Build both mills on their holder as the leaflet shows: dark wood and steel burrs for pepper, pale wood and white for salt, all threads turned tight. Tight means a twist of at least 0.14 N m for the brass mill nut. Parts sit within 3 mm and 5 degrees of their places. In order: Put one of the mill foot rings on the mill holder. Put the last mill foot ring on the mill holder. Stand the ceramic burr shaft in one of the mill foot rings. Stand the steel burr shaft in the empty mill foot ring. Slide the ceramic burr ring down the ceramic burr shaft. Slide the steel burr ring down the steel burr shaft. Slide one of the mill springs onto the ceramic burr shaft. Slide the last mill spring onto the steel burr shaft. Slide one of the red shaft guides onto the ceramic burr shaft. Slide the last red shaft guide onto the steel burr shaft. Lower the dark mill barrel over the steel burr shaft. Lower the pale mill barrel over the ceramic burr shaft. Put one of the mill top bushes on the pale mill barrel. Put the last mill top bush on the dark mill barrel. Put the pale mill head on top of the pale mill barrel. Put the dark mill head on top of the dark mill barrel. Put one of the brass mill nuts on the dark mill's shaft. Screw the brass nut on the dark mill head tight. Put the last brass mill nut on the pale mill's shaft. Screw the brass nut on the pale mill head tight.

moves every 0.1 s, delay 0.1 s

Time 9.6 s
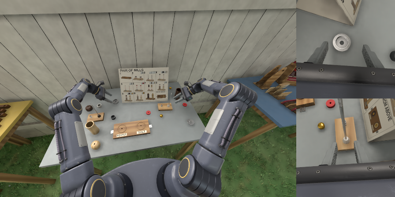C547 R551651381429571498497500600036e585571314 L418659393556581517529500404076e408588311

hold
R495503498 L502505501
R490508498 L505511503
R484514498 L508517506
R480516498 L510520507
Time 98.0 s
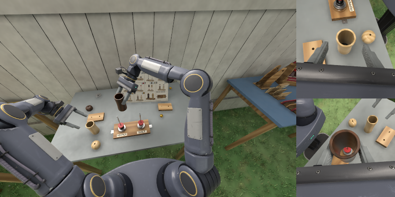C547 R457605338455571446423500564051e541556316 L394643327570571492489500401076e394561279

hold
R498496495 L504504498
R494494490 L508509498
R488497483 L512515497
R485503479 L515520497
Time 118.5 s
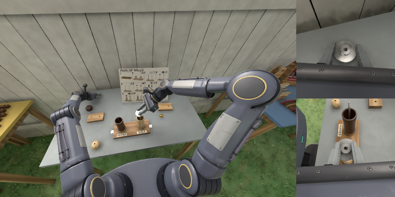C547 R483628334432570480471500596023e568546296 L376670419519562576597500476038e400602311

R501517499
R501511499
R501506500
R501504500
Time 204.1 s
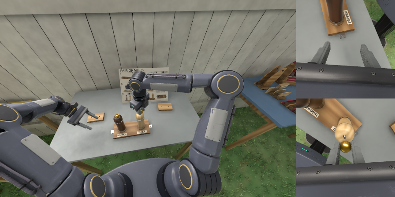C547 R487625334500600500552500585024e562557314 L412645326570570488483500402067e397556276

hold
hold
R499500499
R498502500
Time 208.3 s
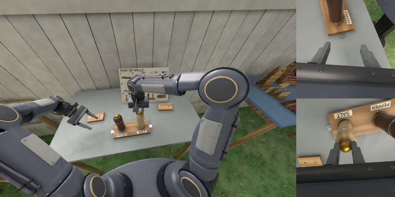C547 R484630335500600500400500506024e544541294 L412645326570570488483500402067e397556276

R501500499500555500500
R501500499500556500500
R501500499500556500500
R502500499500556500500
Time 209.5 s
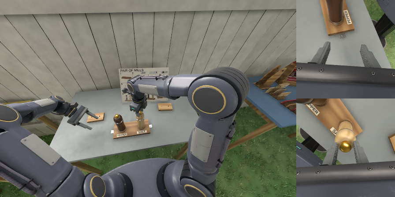C547 R484631335500600500543500590034e535537285 L412645326570570488483500402067e397556276

R501500499500496500500
R501499499500477500500
R501499499500456500500
R502499499501446500500
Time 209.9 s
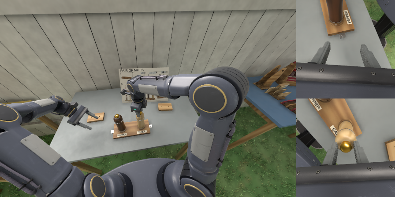C547 R484631335500600500521500598034e535538286 L412645326570570488483500402067e397556276

R502499499500444500500
R501499499500445500500
R501500499500445500500
R501500499500445500500
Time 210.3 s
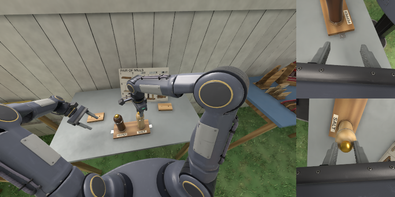C547 R484631335500600500441500580034e539539290 L412645326570570488483500402067e397556276

R501500499500445500500
R501499499500444500500e511506512
R501499499500445500500
R501500500499446500500
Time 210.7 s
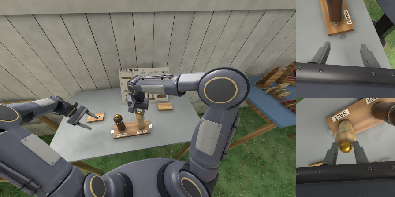C547 R484630335500600501400500500034e545541295 L412645326570570488483500402067e397556276

R501500499499445500500
R501499499500445500500
R501499499500445500500
R501500499500446500500
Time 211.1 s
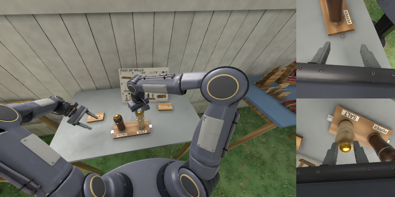C547 R484630335500600500426500433034e547543298 L412645326570570488483500402067e397556276

R501500499500445501500
R501499499500444500500
R501499499500445500500
R501499499500446500500
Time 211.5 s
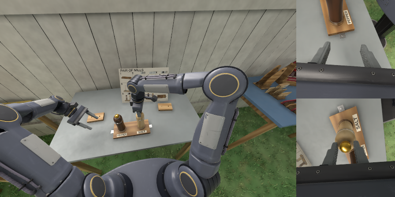C547 R484630335500600500501500400034e550545301 L412645326570570488483500402067e397556276

R501500499500446500500
R501500499500444500500
R501499500500445501500
R501499500500446501500e509511513
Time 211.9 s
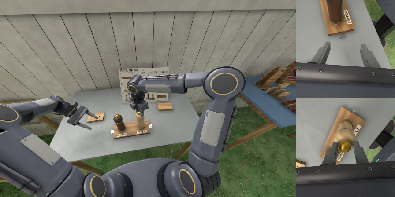C547 R484630335500600500575500434034e553548306 L412645326570570488483500402067e397556276

R501500499500446500500
R501500499501445500500
R501500499501445500500
R501499499500444500500
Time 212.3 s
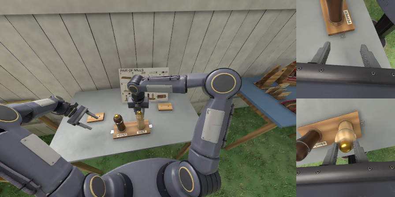C547 R484630335500600500599500511034e557553311 L412645326570570488483500402067e397556276

R501499499499445500500
R501500499500445500500e507516515
R501500499500449500500
R501499499500467501500
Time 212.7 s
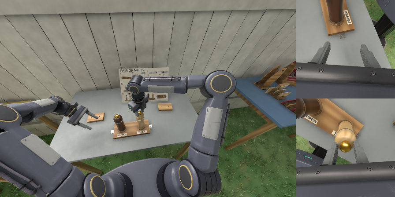C547 R484631335500600500559500581034e559559316 L412645326570570488483500402067e397556276

R500499499
hold
R501500499500500500466
R501500499
hold
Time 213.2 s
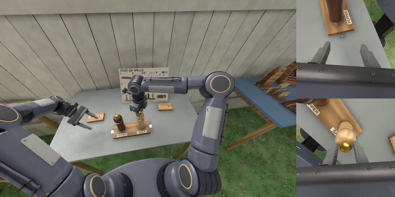C547 R484631335500600500543500590034e561561318 L412645326570570488483500402067e397556276

hold
hold
hold
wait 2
R501499499500524500500
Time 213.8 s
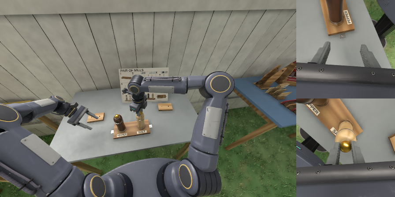C547 R484631335500600500543500590024e560561318 L412645326570570488483500402067e397556276

R501499499500547500500
R501499499500555500500
R501499499500554500500
R501499499500555500500
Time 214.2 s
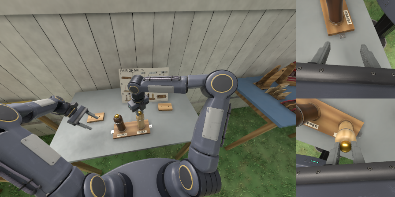C547 R484631335500600500584500554024e559556314 L412645326570570488483500402067e397556276

R501499499500556500500
R501499499500556500500
R501499499500556500500e493493492
R501499499500556500500
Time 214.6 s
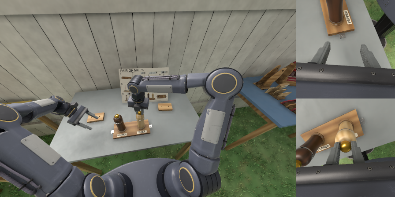C547 R484631335500600500597501475024e556551309 L412645326570570488483500402067e397556276

R501499499500556500500
R501499499499555500500
R501499499499556500500
R501499499500555500500
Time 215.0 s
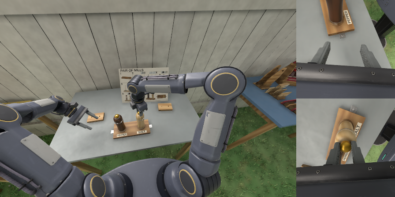C547 R484631335500600500545500411024e553547305 L412645326570570488483500402067e397556276

R501499499500556500500
R501499499500556500500
R501499499500555500500
R501499499500555500500
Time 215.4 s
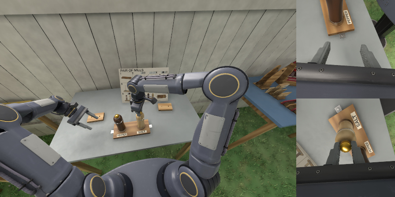C547 R484631335500600500464500407024e549544300 L412645326570570488483500402067e397556276

R501499499500555500500
R501499499499555500500
R501499499500556500500
R501499499500555500500
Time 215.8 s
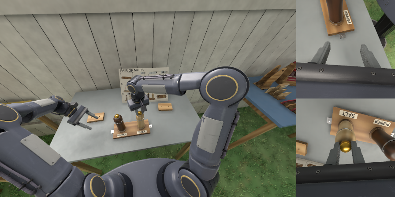C547 R484631335500600500407500464024e545542296 L412645326570570488483500402067e397556276

R501499499500556500500
R501499499500556500500e494497494
R501499499500556500500
R501499499500555500500
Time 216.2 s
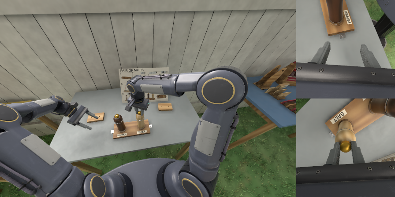C547 R484631335500600500411500546024e542540293 L412645326570570488483500402067e397556276

R501499499501556500500
R501499499501555500500
R502499499500554500500
R501499499500555500500
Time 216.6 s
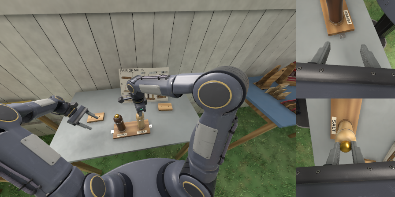C547 R484631335500600500474500597024e538538289 L412645326570570488483500402067e397556276

R501499499500552500510
R501499499500532500500
R501499499500512500500
hold
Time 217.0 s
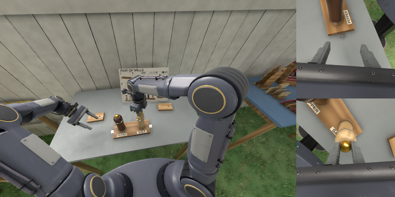C547 R484631335500600500542500591024e535538285 L412645326570570488483500402067e397556276

hold
hold
R501500499500496500500
R501500499500477500500
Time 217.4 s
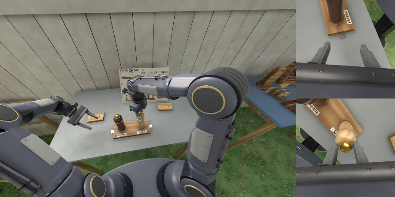C547 R484631335500600500543500590034e534537285 L412645326570570488483500402067e397556276

R502500499500456500500
R502499500500446500500
R501499499500444500500
R501499499500445501500
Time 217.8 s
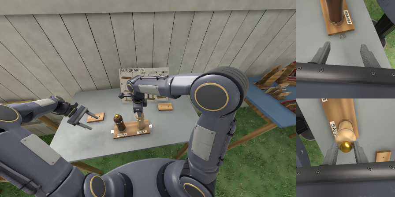C547 R484631335500600500489500599034e537538288 L412645326570570488483500402067e397556276

R501500499500444501500
R502500499500446500500
R501499499500446500500e510505512
R501499499500445500500
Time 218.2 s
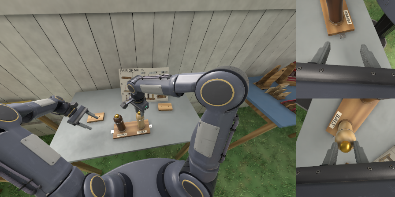C547 R484631335500600500419500558034e541539291 L412645326570570488483500402067e397556276

R501500499500446500500
R501500499500445500500
R501499499500446500500
R501499499500444500500
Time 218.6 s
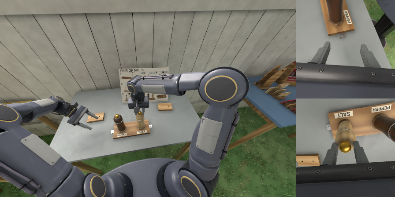C547 R484631335500600500402500480034e545542296 L412645326570570488483500402067e397556276

R501500499500444500500
R501500499500445500500
R501500499500445500500
R501499499500445500500
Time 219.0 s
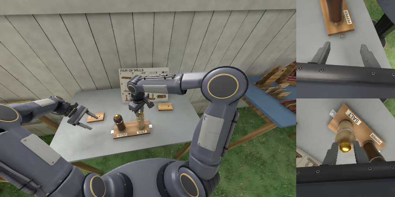C547 R484631335500600500450500413034e549544300 L412645326570570488483500402067e397556276

R501499499500445500500
R501499499500445500500
R501500499500445500500e509510512
R501500499500445501500
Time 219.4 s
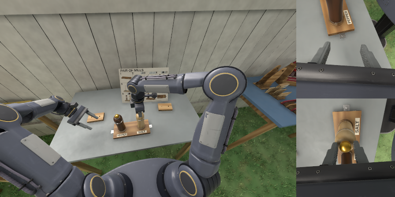C547 R484631335500600500531500405034e552547304 L412645326570570488483500402067e397556276

R501500500500445500500
R501499499500445500500
R501499499500444500500
R501499499500445501500
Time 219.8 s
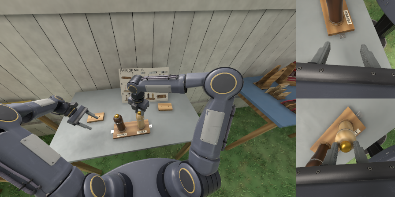C547 R484631335500600500591500459034e555551308 L412645326570570488483500402067e397556276

R501500499500445500500
R501500499501444500500
R501500499500446501500e507515514
R501499499500446500500
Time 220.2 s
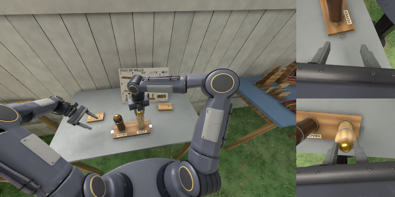C547 R484631335500600500591500541034e558555313 L412645326570570488483500402067e397556276

R501500500500449500500
R500500499500468500500
R501499499500489500500
hold
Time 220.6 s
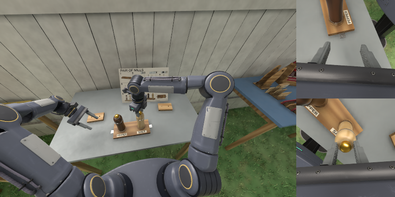C547 R484631335500600500545500590034e560561318 L412645326570570488483500402067e397556276

R501499499500500500466
hold
hold
R501500499
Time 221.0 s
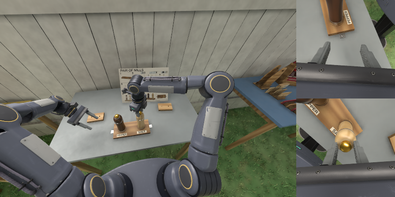C547 R484630335500600500543500590029e560561318 L412645326570570488483500402067e397556276

hold
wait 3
R501500499500524500500
R501500499500547500500
R501500499500555500500
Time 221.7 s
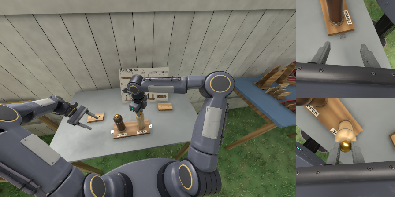C547 R484631335500600500555500583024e560560317 L412645326570570488483500402067e397556276

R501500499500555500500e495489490
R501500499500555500500
R501500499500556500500
R501500499500555500500
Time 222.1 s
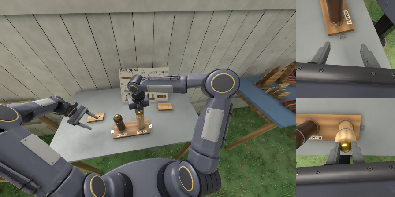C547 R484631335500600500599500515024e557554312 L412645326570570488483500402067e397556276

R501500499500555500500
R501500499500556500500
R501500499500556500500
R501500499500555500500
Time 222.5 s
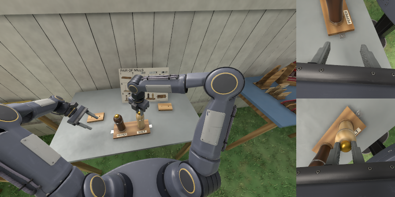C547 R484631335499600500577500437024e554549306 L412645326570570488483500402067e397556276

R501500499500556499500e493494493
R501500499500555499500
R501500499500555500500
R501500499500555500500
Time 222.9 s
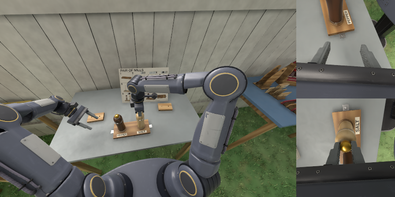C547 R484631335500600500505500400024e551546302 L412645326570570488483500402067e397556276

R501500499500554500500
R501500499500555500500
R501500499500555500500
R501500499500554500500
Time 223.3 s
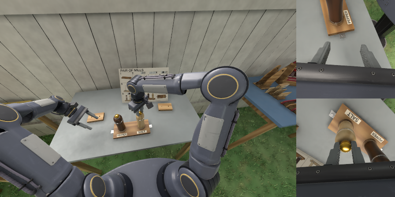C547 R484631335500600500429500430024e547543298 L412645326570570488483500402067e397556276

R501500499500555500500
R501500499500555500500
R501500499500555500500
R501500499500555500500
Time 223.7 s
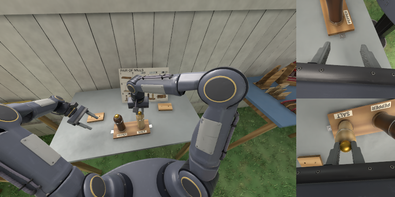C547 R484631335500600500400500506024e543541294 L412645326570570488483500402067e397556276

R501500499501556500500
R501500499501555500500e494497494
R501500499500555500500
R502500499500556500500
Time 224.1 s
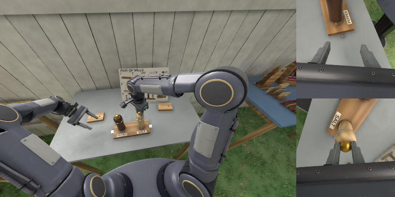C547 R484631335500600500437500577024e540539291 L412645326570570488483500402067e397556276

R501500499500556500500
R501500499500555500500
R501500499500552500510
R501500499500532500500
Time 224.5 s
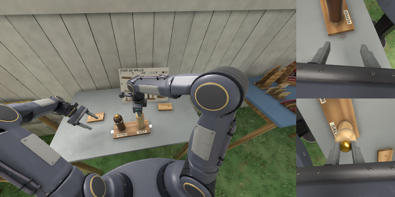C547 R484631335500600500515500599024e536538287 L412645326570570488483500402067e397556276

R501500499500511500500
hold
hold
hold
